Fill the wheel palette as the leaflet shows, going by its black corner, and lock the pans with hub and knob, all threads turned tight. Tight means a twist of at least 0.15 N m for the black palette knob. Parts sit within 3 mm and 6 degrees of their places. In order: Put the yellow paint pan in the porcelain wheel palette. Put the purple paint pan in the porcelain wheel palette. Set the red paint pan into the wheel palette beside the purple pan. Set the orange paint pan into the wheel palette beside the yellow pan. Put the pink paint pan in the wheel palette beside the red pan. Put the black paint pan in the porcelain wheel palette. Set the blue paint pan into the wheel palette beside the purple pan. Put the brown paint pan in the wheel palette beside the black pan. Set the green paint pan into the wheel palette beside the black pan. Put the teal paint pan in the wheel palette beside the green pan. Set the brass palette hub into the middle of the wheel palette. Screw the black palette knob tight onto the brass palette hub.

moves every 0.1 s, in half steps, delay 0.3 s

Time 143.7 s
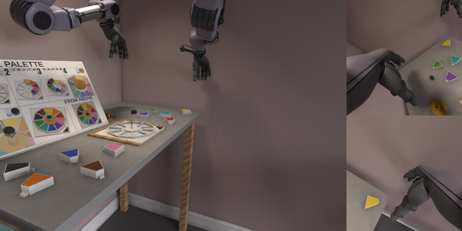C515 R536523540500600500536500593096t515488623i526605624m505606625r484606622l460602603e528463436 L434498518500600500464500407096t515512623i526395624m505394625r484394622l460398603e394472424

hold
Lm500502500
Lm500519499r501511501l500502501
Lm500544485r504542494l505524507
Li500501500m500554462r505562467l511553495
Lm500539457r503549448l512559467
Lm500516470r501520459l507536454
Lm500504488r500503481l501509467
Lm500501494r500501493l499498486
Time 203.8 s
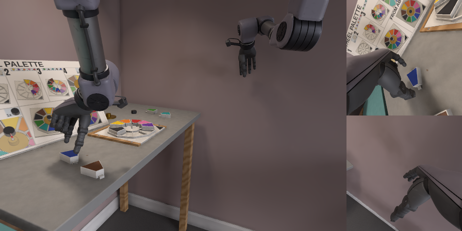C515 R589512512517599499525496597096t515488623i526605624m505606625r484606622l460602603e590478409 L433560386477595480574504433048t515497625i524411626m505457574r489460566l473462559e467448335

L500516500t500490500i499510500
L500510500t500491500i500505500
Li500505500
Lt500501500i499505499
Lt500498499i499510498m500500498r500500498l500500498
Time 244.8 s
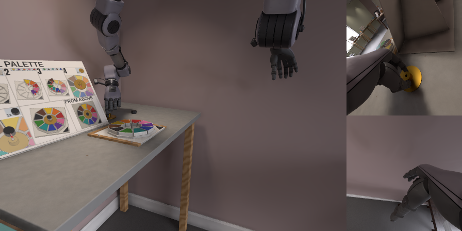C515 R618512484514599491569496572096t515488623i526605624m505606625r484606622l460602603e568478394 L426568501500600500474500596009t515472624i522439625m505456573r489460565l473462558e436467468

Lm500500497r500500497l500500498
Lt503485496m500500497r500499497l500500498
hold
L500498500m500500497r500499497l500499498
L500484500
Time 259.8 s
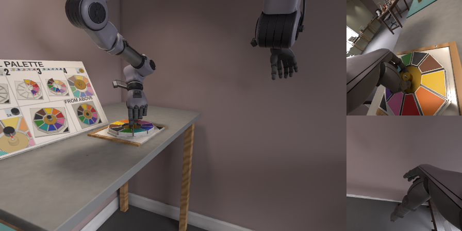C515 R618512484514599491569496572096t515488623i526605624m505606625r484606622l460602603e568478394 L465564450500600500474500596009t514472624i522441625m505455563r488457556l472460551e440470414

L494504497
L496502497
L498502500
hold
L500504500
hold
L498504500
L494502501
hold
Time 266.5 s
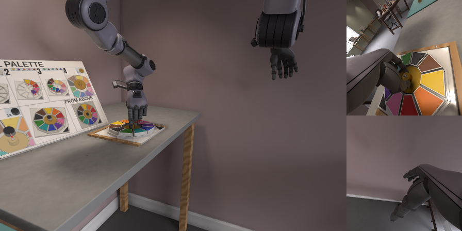C515 R618512484514599491569496572096t515488623i526605624m505606625r484606622l460602603e568478394 L464564450500600500474500596008t514471623i522441625m505455563r488457556l472460551e439470414

L496504497
L498504498
L498506500t506484496
L500506500
hold
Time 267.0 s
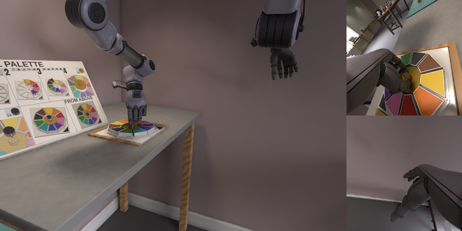C515 R618512484514599491569496572096t515488623i526605624m505606625r484606622l460602603e568478394 L464564450500600500474500596008t513471623i522441625m505455563r488457556l472460551e439470414

hold
L500504498
hold
L498502500
L498500500
L496500499
L496500501
L496498501t506483495
L495498503
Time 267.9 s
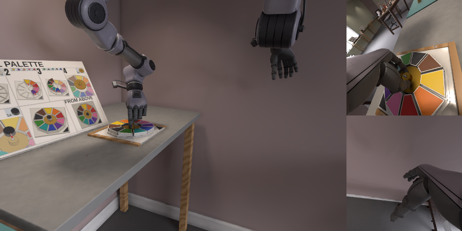C515 R618512484514599491569496572096t515488623i526605624m505606625r484606622l460602603e568478394 L464564450500600500474500596008t514471624i522441625m505455563r488457556l472460551e439470414

L494500501
L496502501
L498504500
hold
L500506500
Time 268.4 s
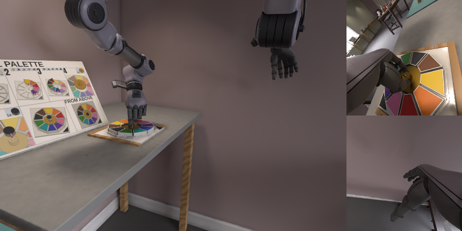C515 R618512484514599491569496572096t515488623i526605624m505606625r484606622l460602603e568478394 L464564451501600500474500596008t514471623i522440625m505455563r488457556l472460551e439470415

hold
hold
L498504500
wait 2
Lt503491498i499508498
Lt500499500i500501500
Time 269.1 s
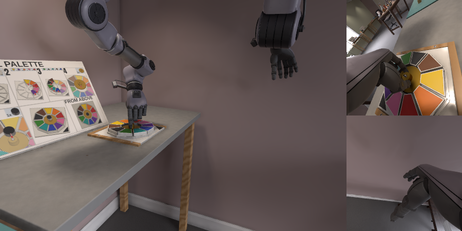C515 R618512484514599491569496572096t515488623i526605624m505606625r484606622l460602603e568478394 L464564451500600500474500596008t515471624i522440625m505455563r488457556l472460551e439470415

L498504500t500501500i500499500
hold
Lt500501500i500499500
L500500500i500498500
L500490500t501505500i501495500
L500476500t501509500i501488500m500501505r500502504l500501504
L499460504500496500500t501511500i501487500m500502507r500503506
L498454510500490500500t500510500i501489500m500501507r500503507l500501505
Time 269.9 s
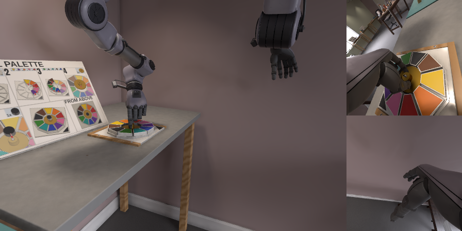C515 R618512484514599491569496572096t515488623i526605624m505606625r484606622l460602603e568478394 L464563450500600500474500596013t514474624i522437625m505455563r488457556l472460551e439470414

L495466526500470500500t500505500m500500506r500501505l500501505
L494478544500448500500r500500504
L489490563500426500500
L486496577500408498500m500500501l500500501
L485500583500402498500
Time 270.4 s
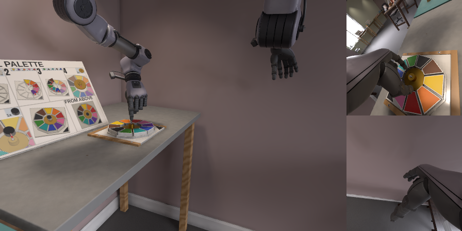C515 R618512484514599491569496572096t515488623i526605624m505606625r484606622l460602603e568478394 L463554456500600500454500589032t515486624i523422625m505457573r489460564l473462558e427465417

L485500585500396498500t500500501
L485500587502396498500
L483500582502398500500
L484500580502398500500
L484502578502402498500
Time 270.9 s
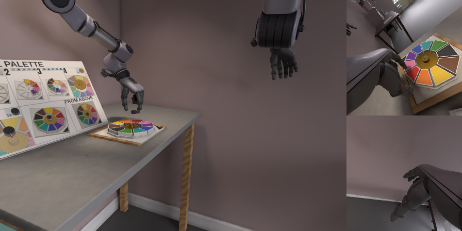C515 R618512484514599491569496572096t515488623i526605624m505606625r484606622l460602603e568478394 L459553477500600500402500518032t515486625i523422625m505457574r489460566l473462559e408453429

L485502574502408498500
L488502567504416501500
L489500561504420501500
L492500555502426500500
L492500557502426500500
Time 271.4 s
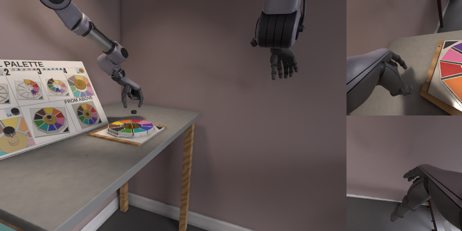C515 R618512484514599491569496572096t515488623i526605624m505606625r484606622l460602603e568478394 L455554498500600499424499435032t515486625i523422625m505457574r489460566l473462559e411455425

L492502557504426503500
L491502561502420502500
L490502569502410502500
L492506570504412503500
L494514560502424502500
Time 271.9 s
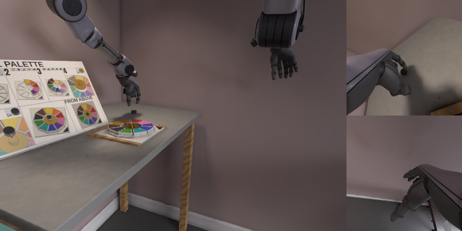C515 R618512484514599491569496572096t515488623i526605624m505606625r484606622l460602603e568478394 L452553513500600499484499401032t515486625i523422625m505457574r489460566l473462559e424465423

L495526542502446500500
L498534524502470502500
L499532508500486502500
L500522502
L498510500
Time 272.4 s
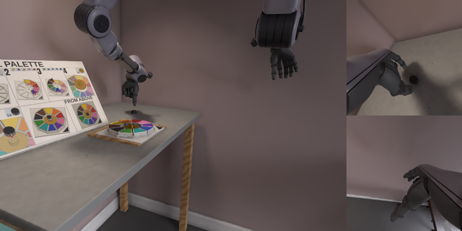C515 R618512484514599491569496572096t515488623i526605624m505606625r484606622l460602603e568478394 L450558526500600500542500409032t515486625i523422625m505457574r489460566l473462559e439473434

hold
hold
L502516500t500497500i500502501
L502530500t500494500i499506501
L504530499t500491500i499509500
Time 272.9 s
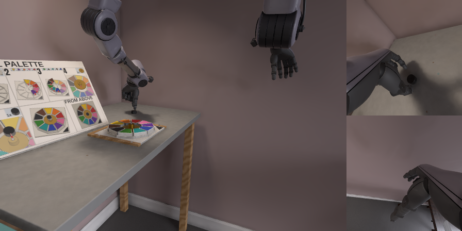C515 R618512484514599491569496572096t515488623i526605624m505606625r484606622l460602603e568478394 L450561527500600500543500410032t515486625i523422625m505457574r489460566l473462559e441474435

L502524498t500489500i499510500
L500516500t500489500
L500508502502500500500t500495500i499506500
Li500502499
Lt501496498i500506498
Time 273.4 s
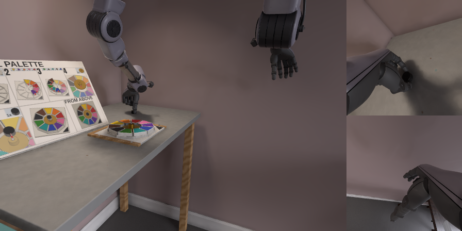C515 R618512484514599491569496572096t515488623i526605624m505606625r484606622l460602603e568478394 L451568526500600500543500410014t515474625i522433626m505457574r489460566l473462559e445476438

Lt501491497i499509497m500500497r500500497l500500498
Lt501488497i499511497
Li499511497m500500497r500500497l500500497
L500498500m500500497r500500497
L500482500m500500497l500500498
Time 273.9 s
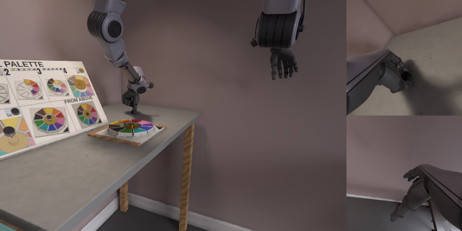C515 R618512484514599491569496572096t515488623i526605624m505606625r484606622l460602603e568478394 L451569527500600501543501410010t514471624i522436625m505457571r489460563l473462558e445476438

L500462500m500500497r500500497l500500498
L502444498500504500500
L507436495500510500500t503490497m500500497r500499497l500499498
L522448488500528500500
L540468479500550500500m500500497r500499498l500499498
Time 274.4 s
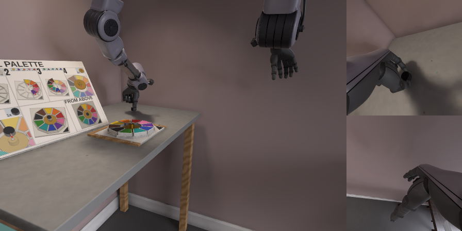C515 R618512484514599491569496572096t515488623i526605624m505606625r484606622l460602603e568478394 L451561526500600501542501409010t514471624i522436625m505457567r489460559l473462554e441474435

L559486466498574500500
L568496461498586500500
L563500466500578500500m500498499r500499499l500499499
L552500473502564498500
L534500482500542498500
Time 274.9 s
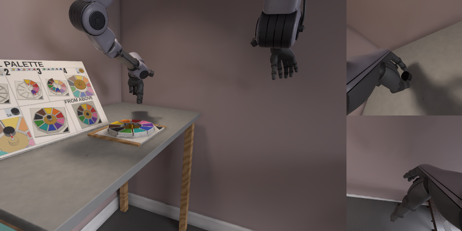C515 R618512484514599491569496572096t515488623i526605624m505606625r484606622l460602603e568478394 L463553519499600500491500400010t514471624i522436625m505457564r488458556l472461552e435471426

L516500491498520500500
L507500497498508500500
hold
hold
B500499501
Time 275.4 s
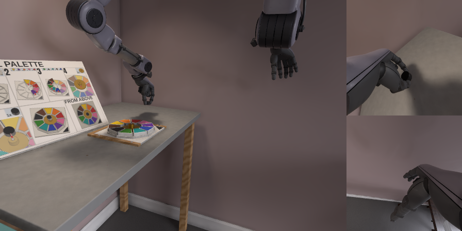C515 R618512484514599491569496572096t515488623i526605624m505606625r484606622l460602603e568478394 L471553515499600501458500409011t514471624i522436625m505455563r488457556l472460551e435471425

B497494508
B492483522
B487471538
B483460552
B480452563
B479447569
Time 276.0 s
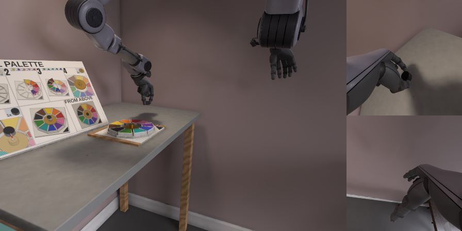C515 R617512485515599492566496575096t515488623i526605624m505606625r484606622l460602603e573478391 L469553509500600500462500407011t514471624i522436625m505455563r488457556l472460551e437471414

B478445570
B479447568
B481452562
B484461550
B488471538
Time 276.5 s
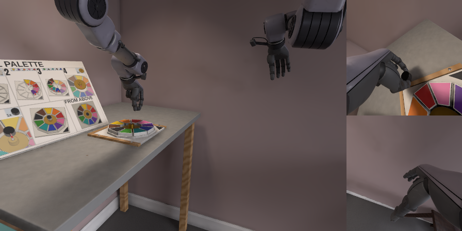C515 R613512485516599496546496589096t515488623i526605624m505606625r484606622l460602603e593478384 L463553473500600500486500401011t514471624i522436625m505455563r488457556l472460551e456471372

B493483523
hold
hold
hold
hold
